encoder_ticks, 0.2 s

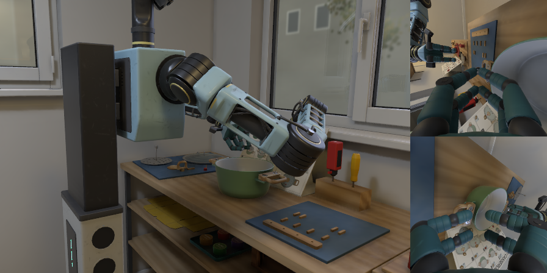R joints 40 44 -40 102 -88 79 112, 470 -102 205, -2 68 -74, -28 70 66, 17, tips 19 -16 110, 19 17 109, -19 17 109, -19 -17 109. L joints 70 52 -88 94 -42 46 101, 489 61 204, 1 -87 -49, 0 49 -87, 0, tips 19 7 131, 19 -9 131, -19 -6 130, -19 6 130. Torso joints 741. Base. Camera -342 -890 446, 56 81 -16, 83 -56 1
2502,2549,1599,3204,1049,2948,3325,17,19,-16,110,19,17,109,-19,17,109,-19,-17,109,2844,2641,1051,3117,1567,2573,3198,0,19,7,131,19,-9,131,-19,-6,130,-19,6,130,741,0,0,2048

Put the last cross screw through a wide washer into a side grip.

2447,2467,1622,3139,1112,2848,3370,17,19,-16,109,19,17,109,-19,16,109,-19,-16,109,2727,2638,1145,3020,1720,2650,3013,0,19,0,128,19,2,126,-19,2,126,-19,-2,126,741,0,0,2048
